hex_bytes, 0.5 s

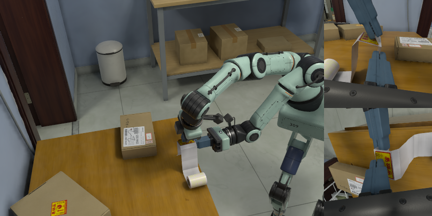R 40 756 841, -11 91 40, 24 42 -88, 0. L 65 804 855, -96 -1 -27, -27 17 95, 0. Camera 875, -3 60 80, 100 6 0

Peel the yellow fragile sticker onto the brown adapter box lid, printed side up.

8017B97BD800800800FFF7FF7FA802800800800FFF
